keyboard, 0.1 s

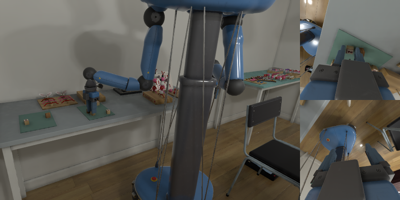R 437 419 1306, 0 100 0, 100 0 8, 94. L -324 475 1085, 1 100 0, -80 0 60, 32. Base. Camera 512, 2 34 94, 100 -6 0

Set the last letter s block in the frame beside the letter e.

L> f2
